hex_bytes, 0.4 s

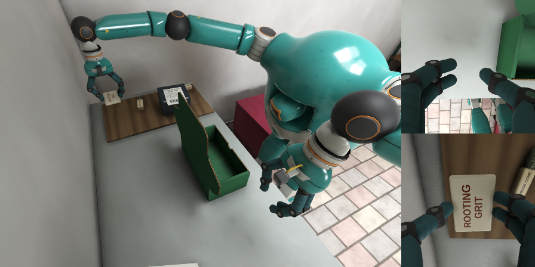R -358 426 653, -1 100 0, 88 1 47, 50, tips 0 -28 145, 12 40 147, -12 39 147. L 155 395 211, -27 96 2, -42 -14 90, 29, tips 0 23 145, 12 -23 146, -12 -22 146. Base. Camera 530, 0 70 72, 100 0 0

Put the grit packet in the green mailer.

7D5871743800800800B6E800800800800800800800800800800800800800800800C58800800800800800800800800800800800800
